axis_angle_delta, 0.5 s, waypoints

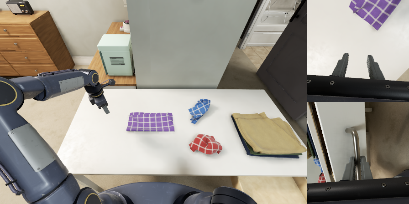R -12 -618 724, 87 -1 -50, -50 0 -87, 11. L 524 257 981, 4 -8 -100, -87 -49 0, 40. Base. Head 0 49. Camera 49 -2 1578, 66 0 -75, 0 -100 0

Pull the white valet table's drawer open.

right position: -1.5 0.1 0.0; rotation: 0.13 0.82 0.55 0.7; gripper: 0.0
left position: 0.0 0.0 -0.1; rotation: -0.08 -0.07 -0.99 0.7
